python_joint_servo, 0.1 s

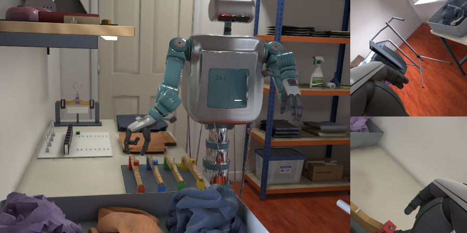R joints 48 15 -5 58 -28 -93 78, 573 -468 130, 3 -11 -99, 5 -99 11, 20, tips 16 22 125, 16 71 126, 6 43 74. L joints 47 4 -25 103 6 -106 26, 545 119 266, 0 0 -100, -100 0 0, 96, tips 15 12 123, 21 -106 124, 4 -106 125. Torso joints 375. Base. Camera 1902 -547 548, -96 16 -21, 15 99 4
right.servo_j([0.841, 0.269, -0.092, 1.009, -0.484, -1.616, 1.366])
right.gripper.move(0.020)
right.move_thumb(0.016, 0.022, 0.125)
right.move_index(0.016, 0.071, 0.126)
right.move_middle(0.006, 0.043, 0.074)
left.servo_j([0.822, 0.074, -0.428, 1.796, 0.112, -1.853, 0.453])
left.gripper.move(0.096)
left.move_thumb(0.015, 0.012, 0.123)
left.move_index(0.021, -0.106, 0.124)
left.move_middle(0.004, -0.106, 0.125)
torso.move(0.375)
base.move(0.000, 0.000, 0.000)

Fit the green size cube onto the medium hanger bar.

right.servo_j([0.786, 0.317, -0.042, 1.160, -0.475, -1.724, 1.329])
right.move_thumb(0.016, 0.023, 0.125)
right.move_index(0.016, 0.070, 0.125)
right.move_middle(0.006, 0.044, 0.074)
